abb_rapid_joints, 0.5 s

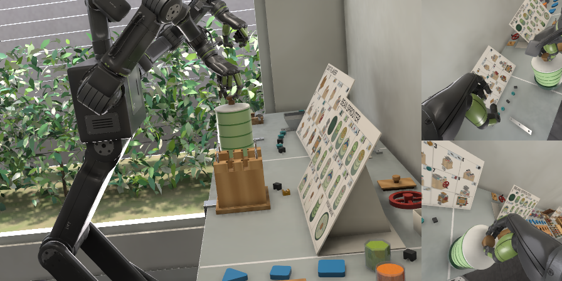R joints 138 0 -116 105 103 -81 126, 412 15 253, 0 1 -100, 83 -56 0, 22, tips 15 27 124, 25 63 125, 6 65 124, -11 42 56, -22 42 51. L joints 121 64 -84 104 104 -83 15, 442 260 375, -1 0 -100, -87 50 1, 14, tips 17 -27 106, 17 -67 107, 7 -43 74, -10 -40 66, -21 -39 59. Torso joints 446. Base. Camera 488 -1761 583, -9 96 -26, 99 6 -13
T_ROB_R: MoveAbsJ [137.7,0.3,-115.8,104.8,103.0,-81.0,126.0], vmax, fine, tool0;
T_ROB_R: g_MoveTo 21.5;
T_ROB_R: Set_thumb [15.4,27.1,124.0];
T_ROB_R: Set_index [25.0,62.6,125.1];
T_ROB_R: Set_middle [6.4,64.6,124.5];
T_ROB_R: Set_ring [-10.5,42.5,55.5];
T_ROB_R: Set_little [-21.9,41.9,50.5];
T_ROB_L: MoveAbsJ [120.7,64.0,-83.9,104.3,103.8,-83.1,15.2], vmax, fine, tool0;
T_ROB_L: g_MoveTo 13.7;
T_ROB_L: Set_thumb [16.9,-26.6,106.5];
T_ROB_L: Set_index [17.2,-67.4,107.3];
T_ROB_L: Set_middle [6.6,-43.1,74.0];
T_ROB_L: Set_ring [-9.8,-40.2,65.9];
T_ROB_L: Set_little [-21.1,-39.5,59.3];
Set_torso [446.0];
Set_base [0.0,0.0,0.0];

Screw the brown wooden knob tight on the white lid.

T_ROB_R: MoveAbsJ [133.7,-1.8,-113.3,100.1,105.4,-89.5,133.8], vmax, fine, tool0;
T_ROB_R: g_MoveTo 6.8;
T_ROB_R: Set_thumb [18.8,57.1,112.9];
T_ROB_R: Set_index [21.5,47.9,119.8];
T_ROB_R: Set_middle [5.7,51.0,118.7];
T_ROB_R: Set_ring [-9.9,42.1,55.9];
T_ROB_R: Set_little [-21.3,41.4,50.8];
T_ROB_L: MoveAbsJ [120.8,64.0,-83.8,104.4,103.8,-83.1,15.3], vmax, fine, tool0;
T_ROB_L: g_MoveTo 13.8;
T_ROB_L: Set_thumb [17.7,-25.8,105.6];
T_ROB_L: Set_index [16.8,-67.8,107.2];
T_ROB_L: Set_middle [6.6,-43.2,74.2];
T_ROB_L: Set_ring [-9.8,-40.1,65.9];
T_ROB_L: Set_little [-20.9,-39.5,59.3];
Set_base [0.1,0.1,0.0];
